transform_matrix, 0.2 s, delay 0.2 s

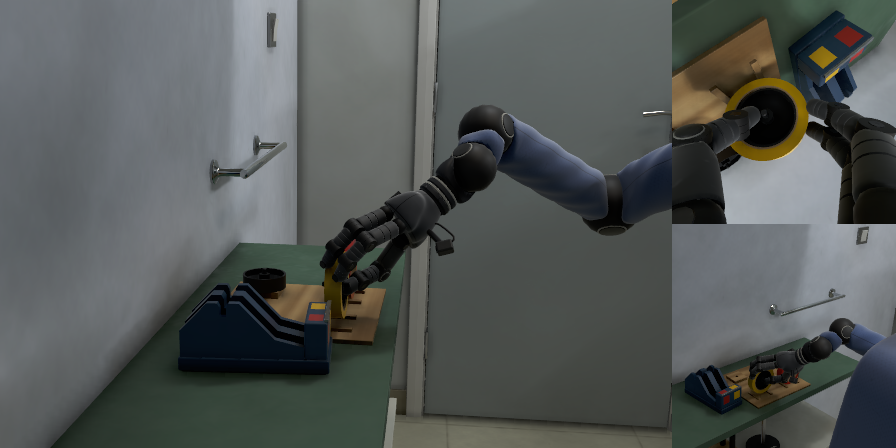R 788 -53 875, 64 48 -60, 2 77 63, 54, tips 0 -40 176, 15 36 177, -15 38 178. Base. Camera 411 1140 1236, 30 -93 -22, -95 -31 1
matrix: -0.769 0.016 0.639 0.788 0.414 0.775 0.478 -0.053 -0.487 0.632 -0.603 0.875; gripper: 0.054; thumb: 0.000 -0.040 0.176; index: 0.015 0.036 0.177; middle: -0.015 0.038 0.178
base: 0.000 0.000 0.000

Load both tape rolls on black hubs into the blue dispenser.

matrix: -0.755 0.004 0.655 0.788 0.417 0.774 0.476 -0.054 -0.506 0.633 -0.587 0.869; gripper: 0.040; thumb: 0.000 -0.029 0.174; index: 0.015 0.029 0.176; middle: -0.015 0.028 0.176
